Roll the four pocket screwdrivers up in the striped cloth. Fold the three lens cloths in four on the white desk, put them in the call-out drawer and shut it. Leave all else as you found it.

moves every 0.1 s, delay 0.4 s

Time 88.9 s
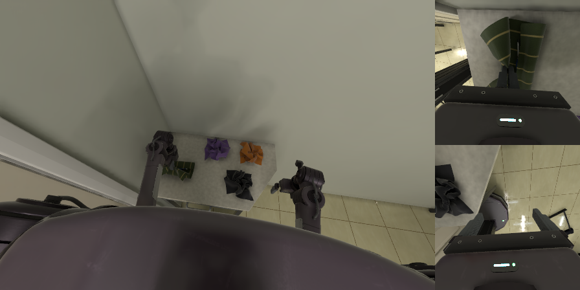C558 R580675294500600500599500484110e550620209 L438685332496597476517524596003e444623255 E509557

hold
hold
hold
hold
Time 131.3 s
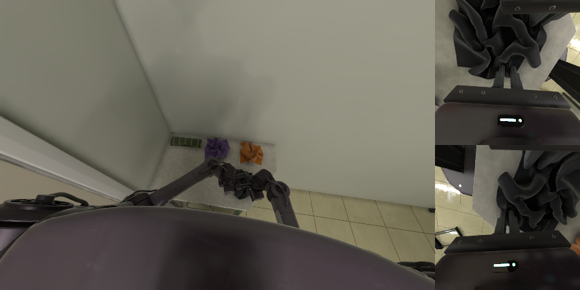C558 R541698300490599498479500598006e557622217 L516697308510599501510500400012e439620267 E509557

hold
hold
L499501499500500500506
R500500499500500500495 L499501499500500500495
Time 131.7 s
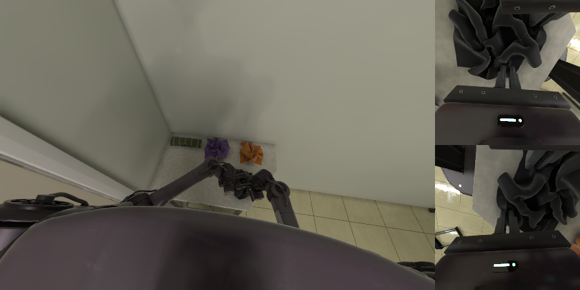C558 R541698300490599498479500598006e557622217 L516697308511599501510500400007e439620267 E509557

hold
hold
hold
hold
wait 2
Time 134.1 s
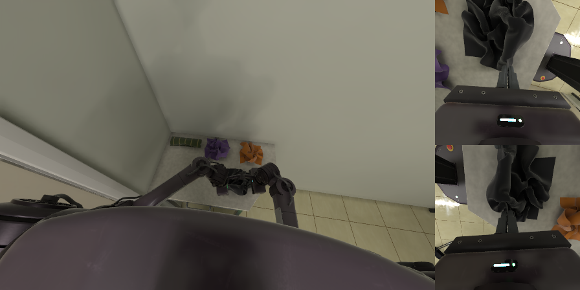C558 R541685307484598508497492600002e548622216 L508685306516598508503508400002e428620261 E509557

R489476515509503502500 L483476519509504497500
R488475516510502501500 L484475521510504497500
R502507494497499500500 L501498500500500499500
hold
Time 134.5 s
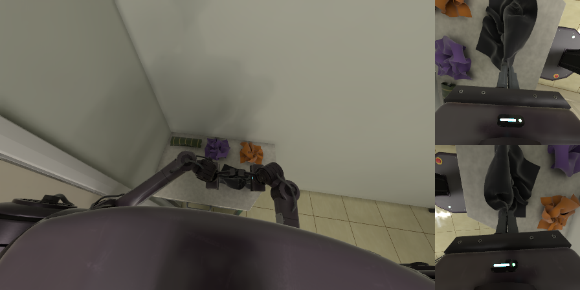C558 R538674310481596521506480598002e545620211 L500674313522596518494520402002e417616262 E509557

hold
hold
hold
hold
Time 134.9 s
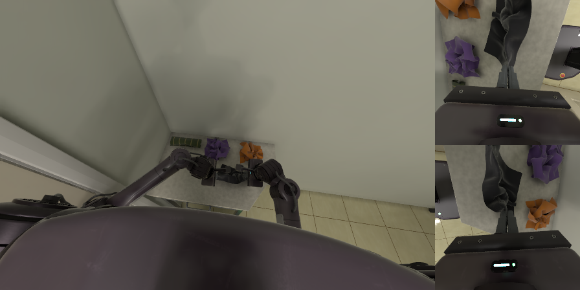C558 R535668314481594527508474596002e546620211 L498670316524595521492524403002e414614262 E509557

hold
Le502502496
L501499499e509508485
L501499499501500500500e515511475
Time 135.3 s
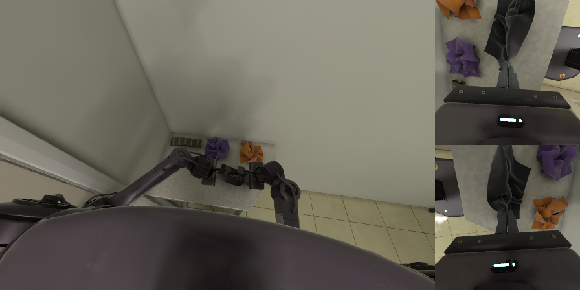C558 R536670312480595525508476597002e544620211 L499670316524595521492524403002e414614262 E509557

Le518511472
Le518509473
Le516507478
L499500499
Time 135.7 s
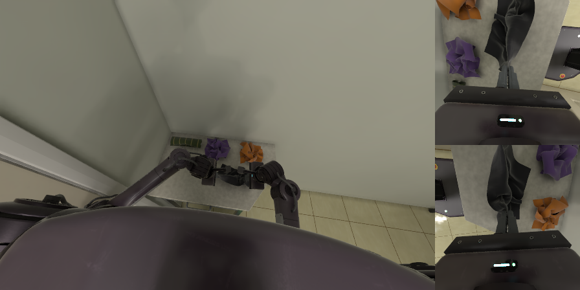C558 R536670312480595525508476597002e545620211 L499670316525595521492524403002e416616259 E509557

hold
hold
hold
hold
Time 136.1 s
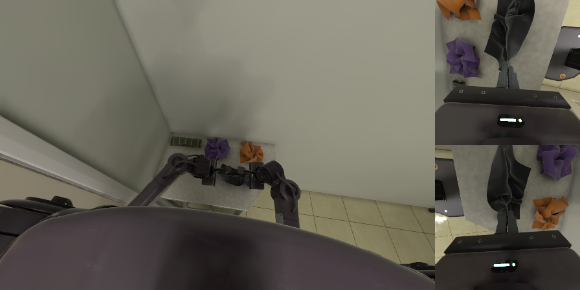C558 R536670312480595525508476597002e544620211 L499670316525594522492524403002e424620248 E509557

hold
hold
R499499499 L499499500 B500499500
R497499500 L497499500 B500497500
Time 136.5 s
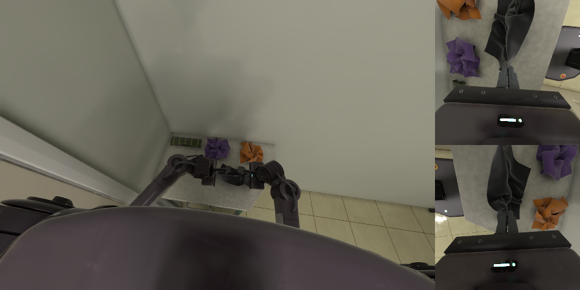C558 R536670312480595525508476597002e544620211 L499670316525594522492524403002e423620247 E509557

R495500501 L495500500 B499494501
R494500501 L494500501 B499492501
R494499500 L493499501 B499491501
R492499501500501500500 L492499501 B499490501
R489500502 L490500502 B499488501
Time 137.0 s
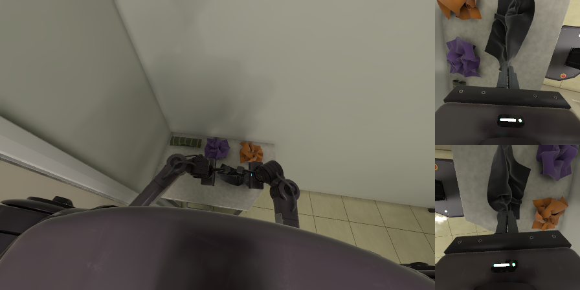C558 R535670313480595525508476597002e545620211 L498670316525594522492524403002e423620247 E509557

R488500502 L488500503500501500500 B499487501
R488499502 L488499503 B498486501
R488499502 L488499503 B498485502
R487499502 L487499502e500499497 B498484502
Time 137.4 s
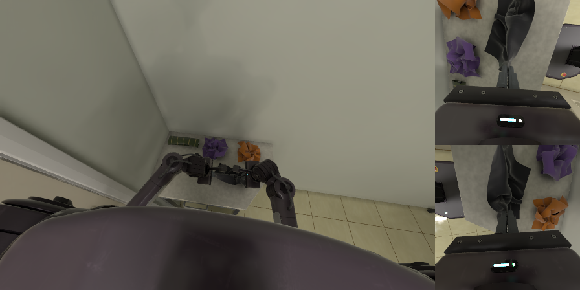C558 R531670314481595525509476597002e547621212 L494670317525594522492524403002e422619246 E509557

R486499503 L486500503 B498484502
R487500503501501500500 L487500503 B498485501
R487500503 L487500503 B499485501
R486499503 L486499504 B499485502
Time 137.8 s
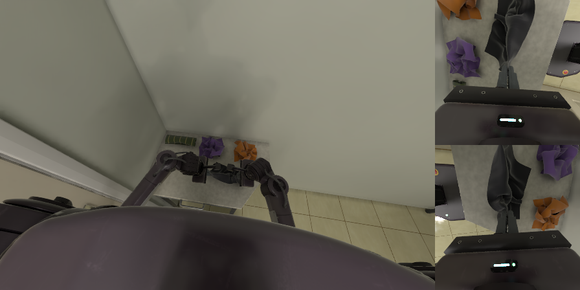C558 R526670315481595525509476597002e551622214 L488670319525594522491524403002e420619246 E509557

R487499503 L487500503500501500500 B499486502
R489500502 L488500502 B498487501
R489499501 L490499502 B498488501
R490499501 L490499502 B499489501
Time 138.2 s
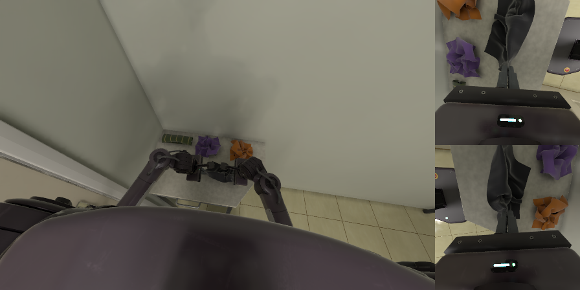C558 R520670317481595526510476597002e555622217 L482670321525594522491524403002e418618245 E509557

R492499502 L492499501 B499490501
R494500502 L494500502 B499492501
R495500500 L495500501 B499494501
R496499499500501500500 L496499500 B500496501
